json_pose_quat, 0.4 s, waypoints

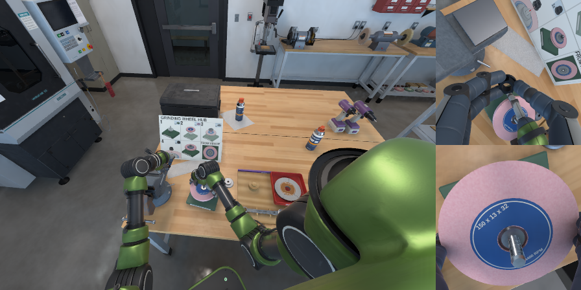R 529 -183 991, -7 -7 -100, -83 -55 10, 126, tips 0 -84 139, 12 85 140, -12 85 139. L 641 -53 1165, 38 -19 -91, 27 -91 30, 10, tips 0 15 144, 12 -12 147, -12 -13 147. Base. Camera 104 -40 1836, 59 -33 -74, -49 -87 0
{"right": {"position": [0.529, -0.183, 0.991], "rotation": [0.047, 0.881, -0.471, -0.013], "gripper": 0.126, "thumb": [0.000, -0.084, 0.139], "index": [0.012, 0.085, 0.140], "middle": [-0.012, 0.085, 0.139]}, "left": {"position": [0.641, -0.053, 1.165], "rotation": [0.127, 0.963, 0.163, 0.174], "gripper": 0.010, "thumb": [0.000, 0.015, 0.144], "index": [0.012, -0.012, 0.147], "middle": [-0.012, -0.013, 0.147]}, "base": [0.000, 0.000, 0.000]}

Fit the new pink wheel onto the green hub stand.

{"right": {"rotation": [0.044, 0.881, -0.470, -0.018], "thumb": [0.000, -0.090, 0.136], "index": [0.012, 0.089, 0.136], "middle": [-0.012, 0.090, 0.136]}, "left": {"position": [0.641, -0.052, 1.166], "gripper": 0.000, "thumb": [0.000, 0.006, 0.141], "index": [0.012, -0.005, 0.143], "middle": [-0.012, -0.004, 0.143]}, "base": [0.000, 0.001, 0.000]}
